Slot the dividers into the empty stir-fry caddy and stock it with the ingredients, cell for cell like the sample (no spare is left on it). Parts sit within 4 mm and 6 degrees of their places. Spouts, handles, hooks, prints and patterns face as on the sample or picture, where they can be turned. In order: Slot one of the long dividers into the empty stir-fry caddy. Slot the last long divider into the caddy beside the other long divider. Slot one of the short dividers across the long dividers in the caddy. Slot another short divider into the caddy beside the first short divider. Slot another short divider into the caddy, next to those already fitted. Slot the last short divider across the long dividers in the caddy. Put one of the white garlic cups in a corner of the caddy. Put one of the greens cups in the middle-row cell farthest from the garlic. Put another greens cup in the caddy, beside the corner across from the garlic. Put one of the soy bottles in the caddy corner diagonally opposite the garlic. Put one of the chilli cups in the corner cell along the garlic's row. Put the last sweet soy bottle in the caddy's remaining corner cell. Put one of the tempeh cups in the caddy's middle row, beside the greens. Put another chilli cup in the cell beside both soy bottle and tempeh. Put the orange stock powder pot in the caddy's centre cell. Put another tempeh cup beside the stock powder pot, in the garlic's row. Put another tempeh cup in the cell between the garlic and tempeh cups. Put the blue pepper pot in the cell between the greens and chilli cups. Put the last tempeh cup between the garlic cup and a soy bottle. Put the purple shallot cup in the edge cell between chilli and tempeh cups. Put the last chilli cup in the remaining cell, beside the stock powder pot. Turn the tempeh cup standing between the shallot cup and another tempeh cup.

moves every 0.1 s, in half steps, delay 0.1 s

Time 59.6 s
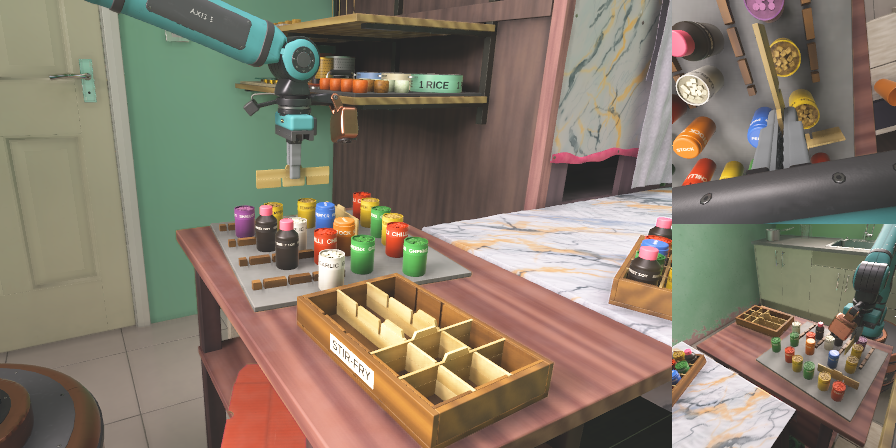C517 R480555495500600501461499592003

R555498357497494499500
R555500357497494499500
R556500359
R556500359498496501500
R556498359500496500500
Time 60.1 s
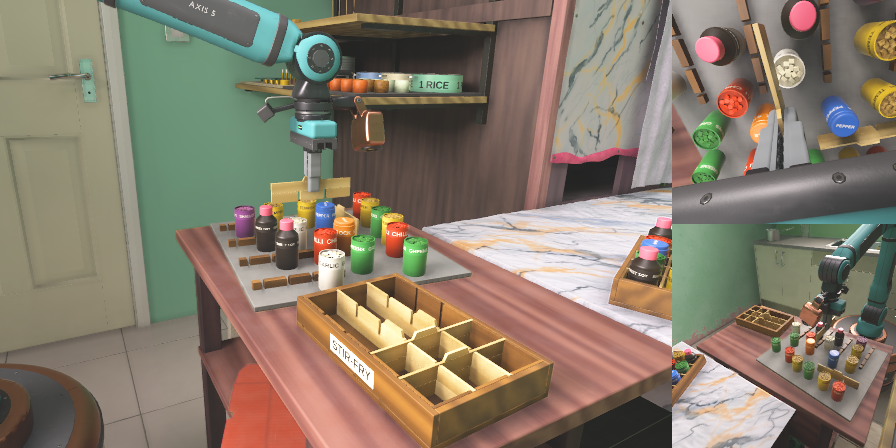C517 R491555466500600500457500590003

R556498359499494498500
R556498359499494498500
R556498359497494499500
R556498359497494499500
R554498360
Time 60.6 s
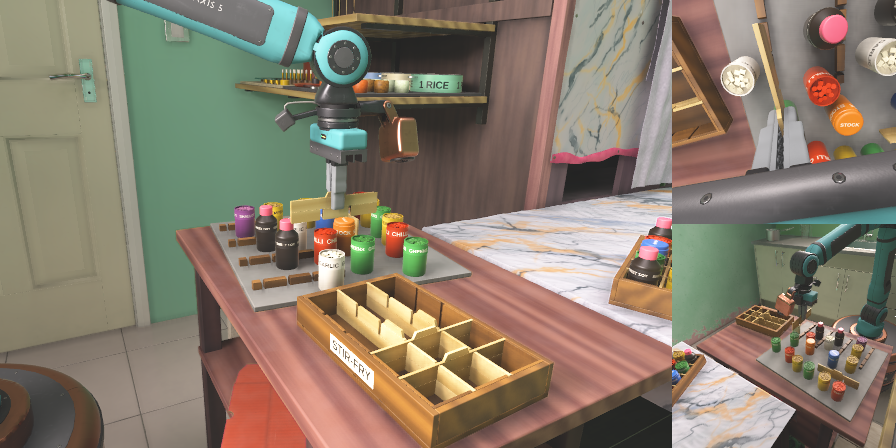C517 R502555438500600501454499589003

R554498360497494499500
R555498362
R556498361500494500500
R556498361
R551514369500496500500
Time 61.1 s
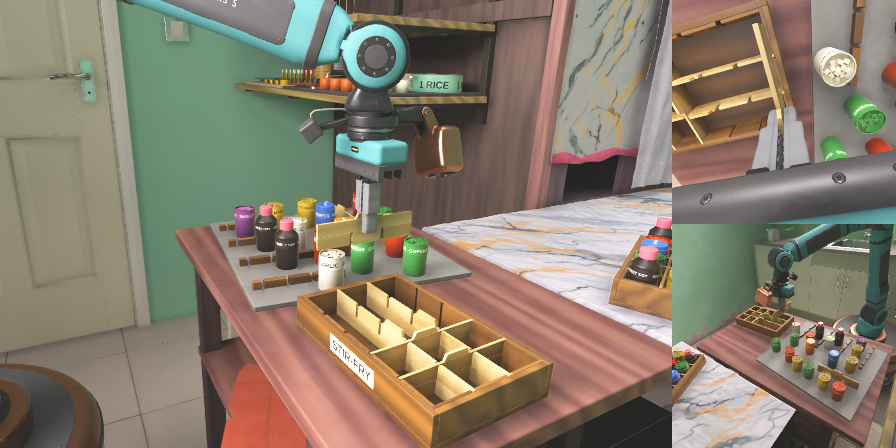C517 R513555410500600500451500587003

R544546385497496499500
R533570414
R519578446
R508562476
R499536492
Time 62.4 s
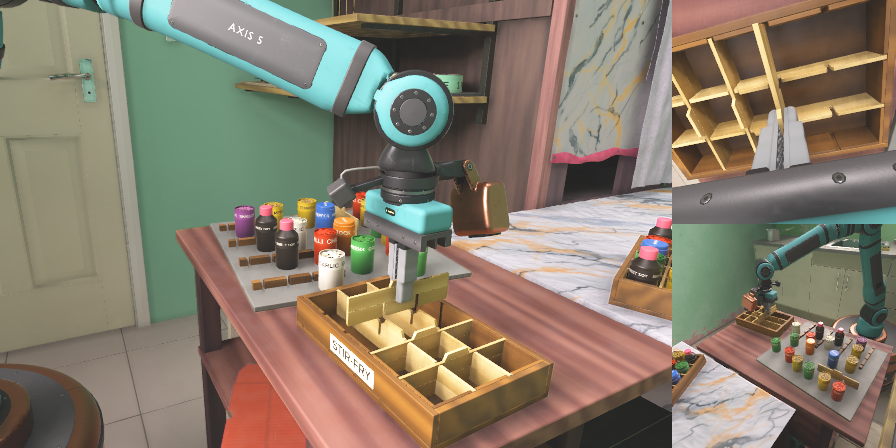C517 R522569387500600500448500586003

hold
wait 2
R496498501499500503500
R495500498496500508500
R493504498495500510500
R495508498
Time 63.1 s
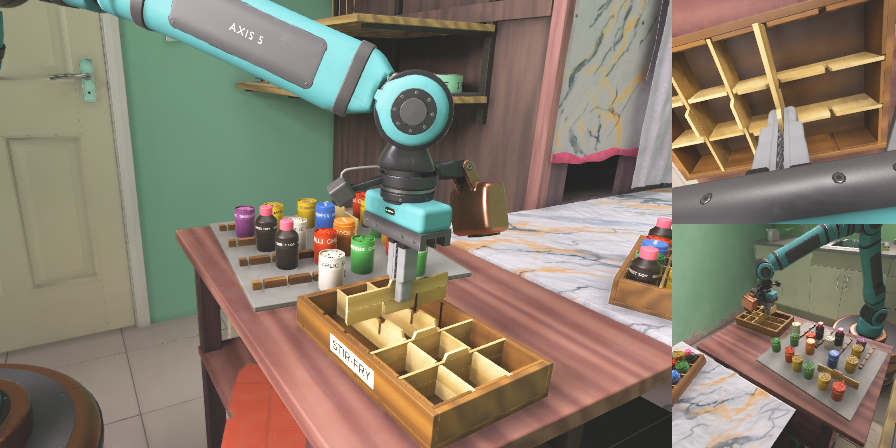C517 R521569387499600499448500586003

R497508499498498505500
R501508502
R503506503500498500500
R501506502503500497500
R499504503502500495500
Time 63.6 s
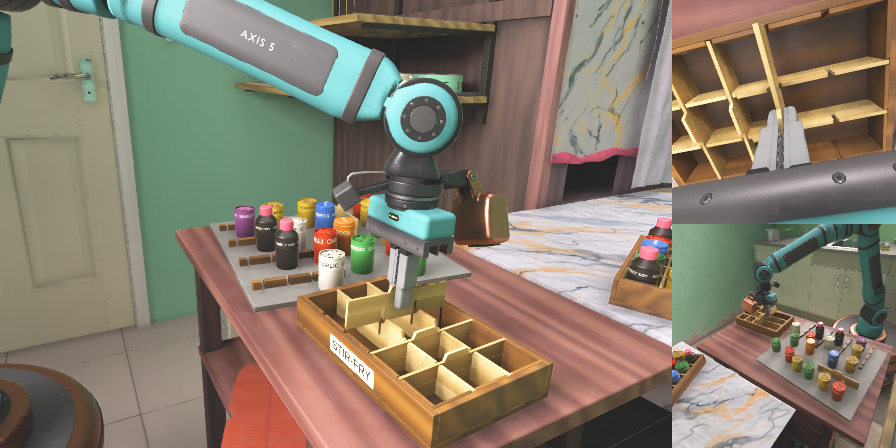C517 R521572387495600497448500585003

R496504501504502492500
R496504501
R496506499502502495500
R496508499502500495500
R497510499
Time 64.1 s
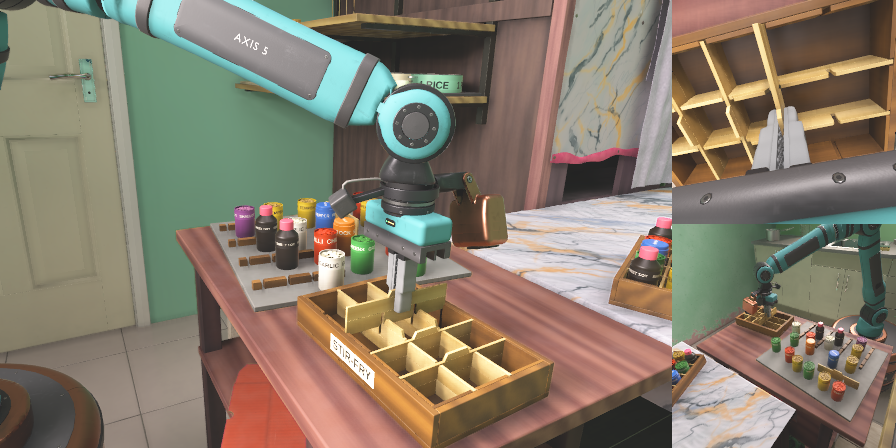C517 R521573387499600499448500586003

R498510501
R498512501
R498512501
R498512501
R498512501
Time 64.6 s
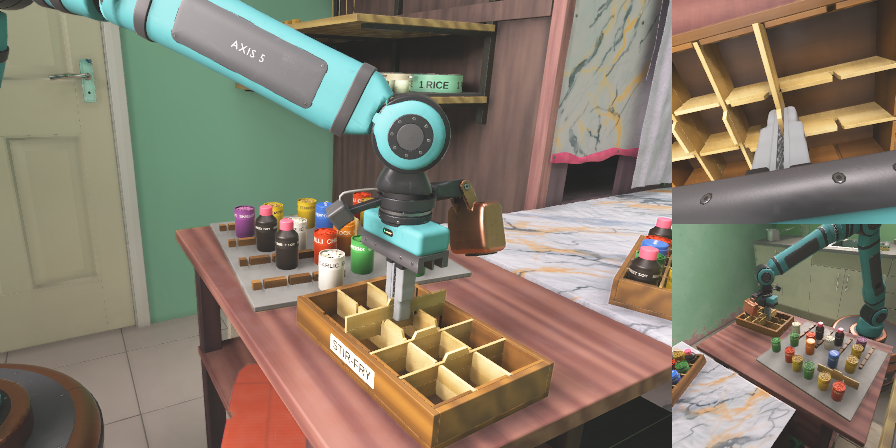C517 R521576387500600500448500586003

R496512501
R496512501
R496510501
R498510501
R498512501
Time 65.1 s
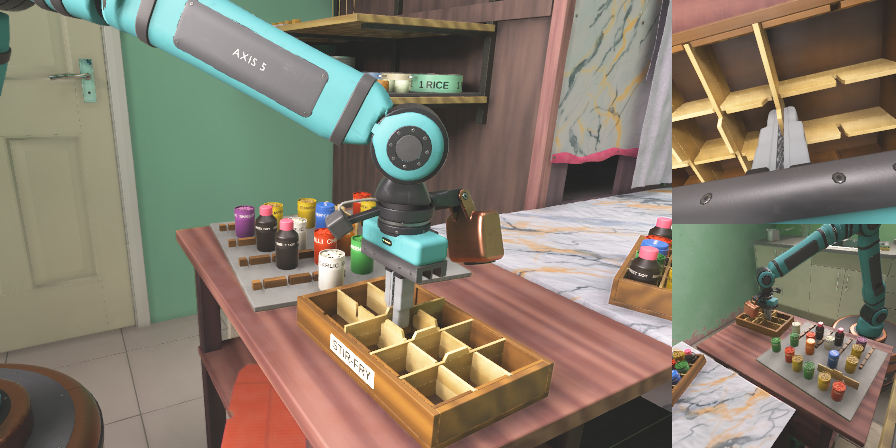C517 R521579387500600500448500586003

R498510501
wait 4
R498498501
hold
hold
hold
R498498501500500500513
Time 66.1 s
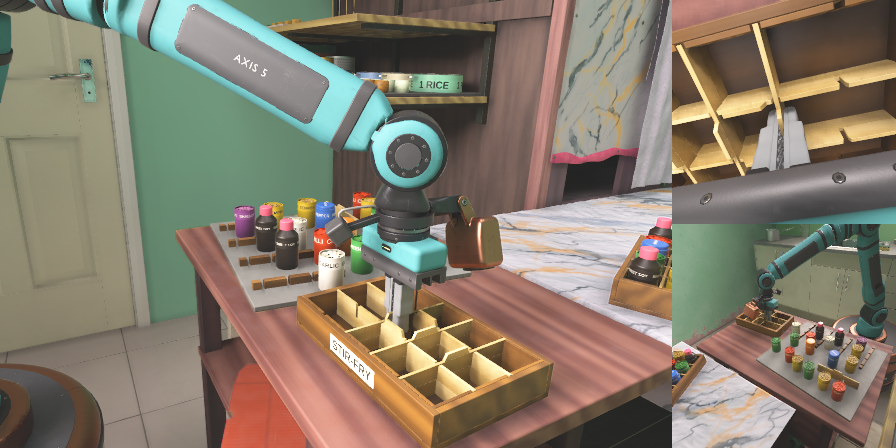C517 R521581387500600500448500586003

hold
hold
hold
R498490501
R498474501
R498450501
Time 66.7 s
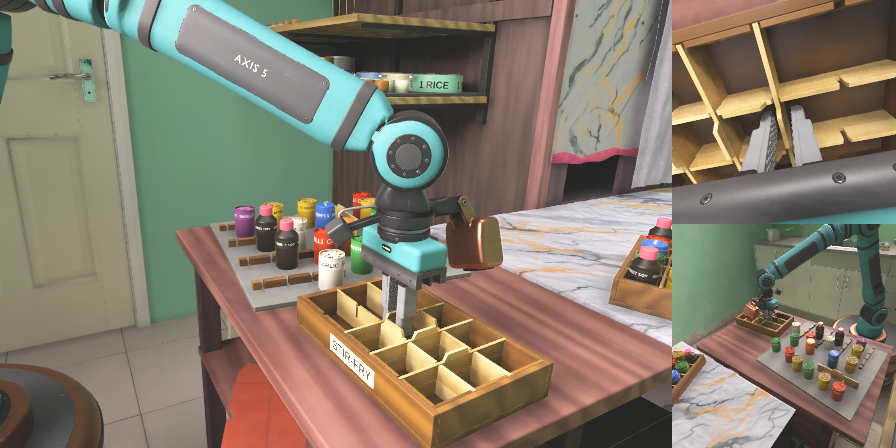C517 R521581387500600500448500586016

R498414505
R495392517500498500508
R490400555500490500500
R484428591500478500500
R479460620500466500500
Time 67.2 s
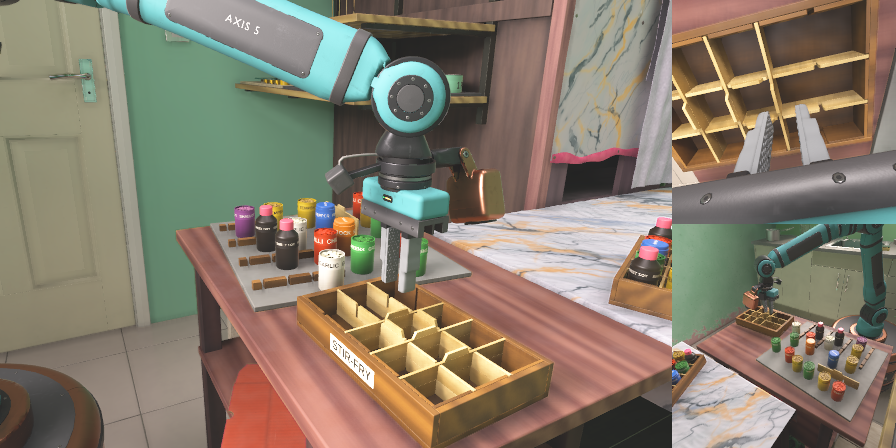C517 R520565391500600500446500584024

R477480631500458500500
R476492634500452500500
R476496634500450500500
R476498634500450500500
R478498633502450499500
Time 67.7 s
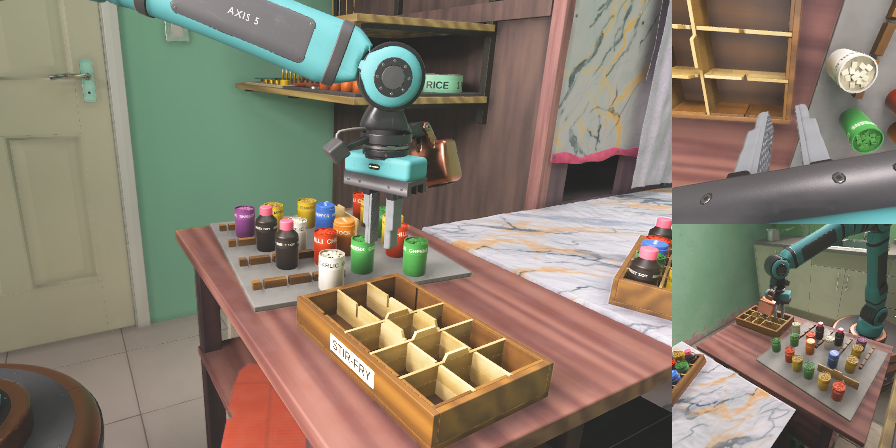C517 R517561417500600499423500564024

R478498633502450499500
R477498631502450499500
R477498631500450500500
R477498631500450500500
R478496633501450502500
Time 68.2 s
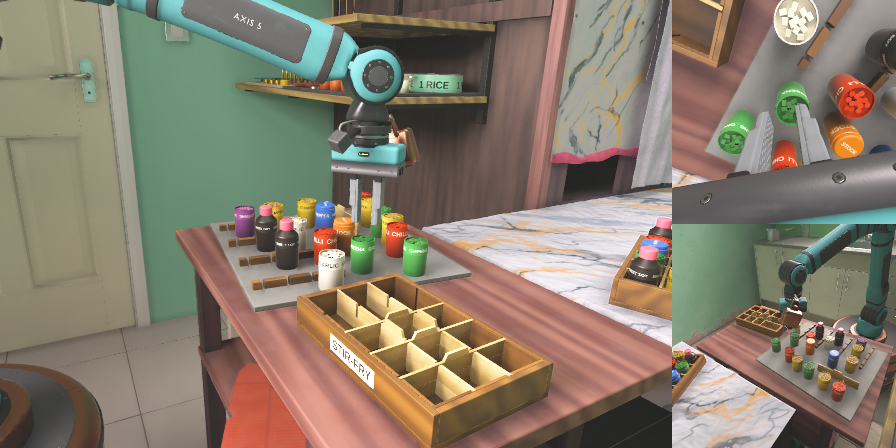C517 R513561444500600499406501534024

R478496633503450501500
R478496633503450501500
R478498633502450499500
R478498633502450499500
R475498632500450500500
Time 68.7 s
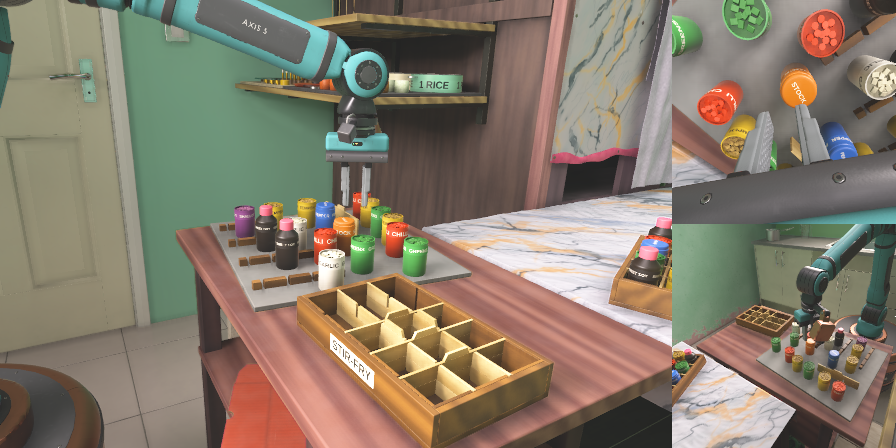C517 R510561471500600500400500499024

R477496631500450500500
R478498633500450500500
R478504635502454499500
R478514629502460499500
R483528600502472499500
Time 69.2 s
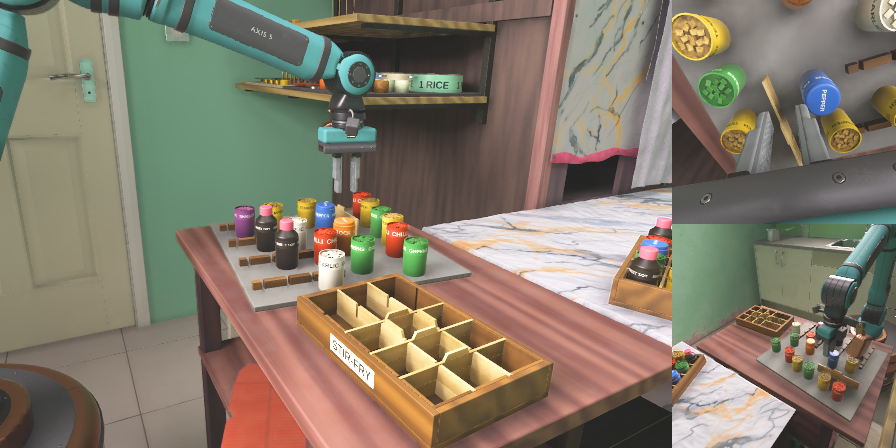C517 R506562497500600500406500466024

R487538564
R494532530501492502500
R496516512
hold
hold
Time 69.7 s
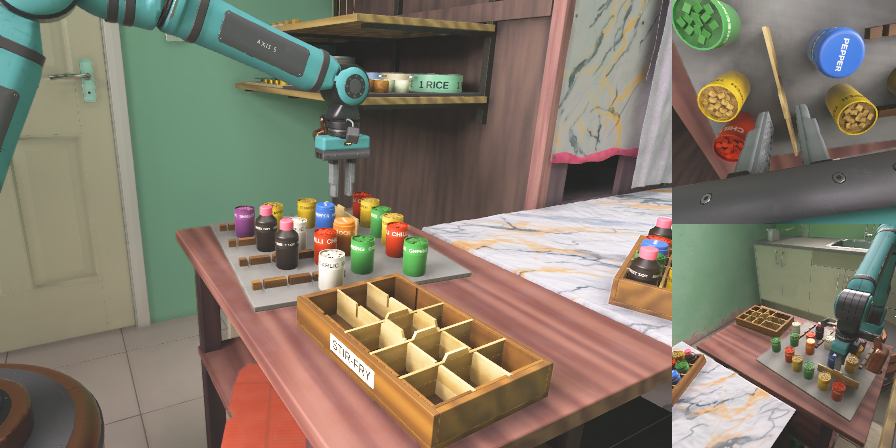C517 R504567508500600500410500456024

hold
hold
hold
R499498496
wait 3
R499500498500500500494
R500518500502502499500
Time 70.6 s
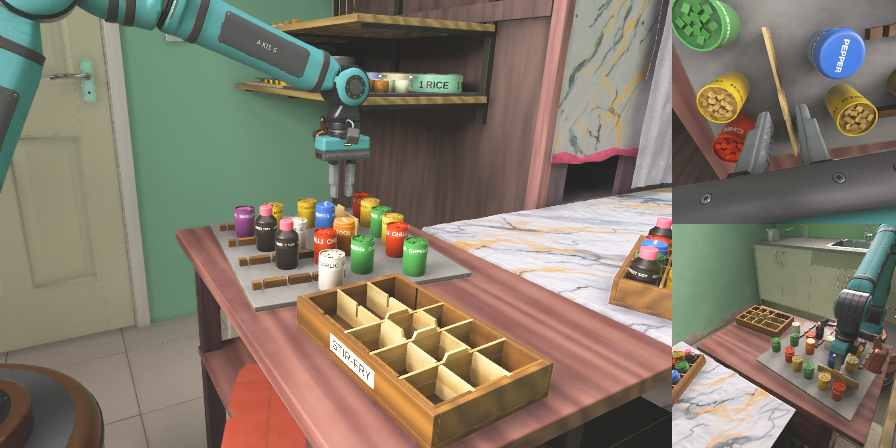C517 R504568508500600500410500456024

R500536500
R500552500
R500554500
R500546500499500498500
R497536499
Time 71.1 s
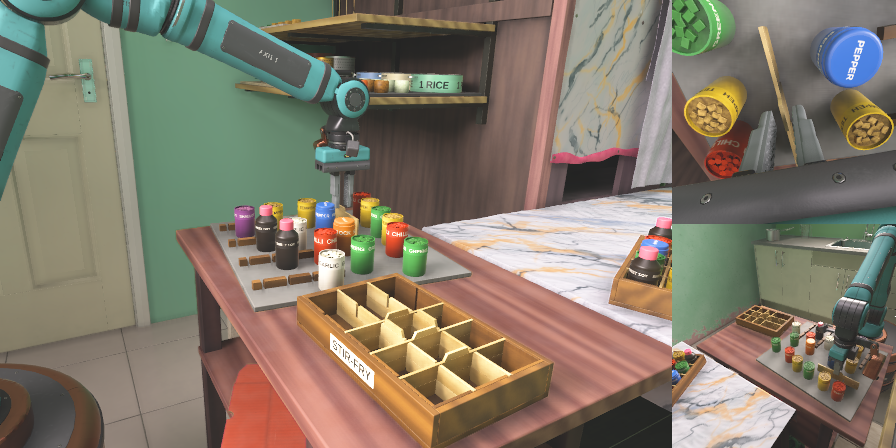C517 R504575508500600501410500457018

R497522499
R497512499
hold
hold
hold
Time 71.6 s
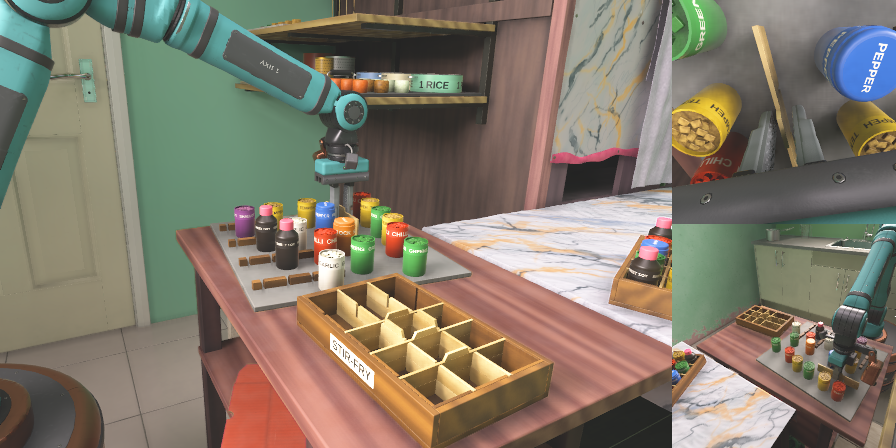C517 R504580508501600500410501457018

R500498500500500500482
hold
hold
hold
R497488499
R497470499
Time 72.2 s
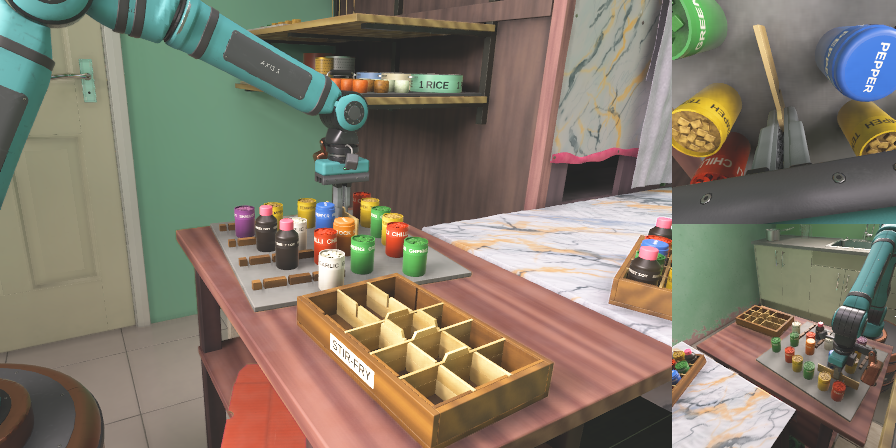C517 R504580508500600500410500457003

R498442494500502500500
R500408489500504500500
R503394467500512500500
R506402439500524500500
R508430410500536500500
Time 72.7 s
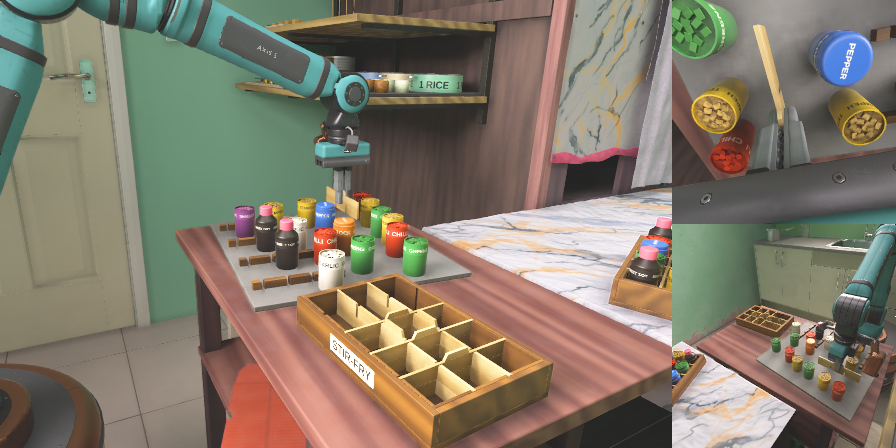C517 R504569507501600500409501459003

R510460390500542500500
R510482380500546500500
R511492375500548500500
R511496375500548500500
R511498375498548501500
